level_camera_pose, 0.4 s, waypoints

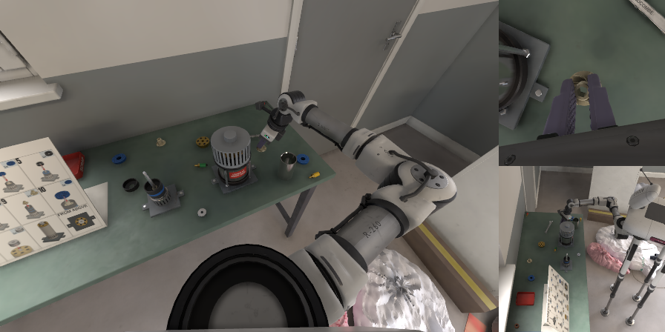R 48 521 540, -35 92 18, 46 0 89, 14. Base. Camera 595, 0 77 63, 100 0 0
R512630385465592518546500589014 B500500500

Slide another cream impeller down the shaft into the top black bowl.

R492599386470592524563500578000
